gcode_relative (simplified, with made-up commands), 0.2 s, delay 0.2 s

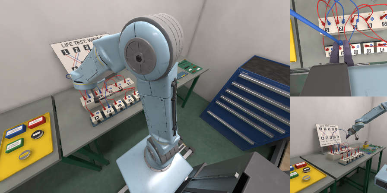R 530 135 1119, 70 -5 -72, 6 -99 12, 10. Base. Camera 3 138 1497, 54 -40 -74, -60 -80 0

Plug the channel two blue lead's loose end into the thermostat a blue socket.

G91 G1 X-6.2 Y14.2 Z-42.8 A2.1 B-0.5 C-1.0 S0.0
